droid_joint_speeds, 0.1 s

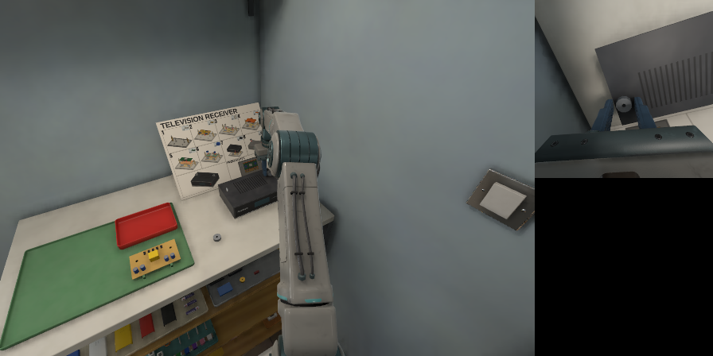R joints 28 51 8 56 -7 73 -11, 663 -278 930, 0 0 -100, 17 98 0, 34. Torso joints 460. Base. Camera -1 108 1485, 69 -39 -61, -49 -87 0

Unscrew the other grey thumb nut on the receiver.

[-0.22, -0.04, -0.46, 0.06, 0.36, -0.08, 2.00, 0.69, 0.000, 0.000, 0.000, 0.00]
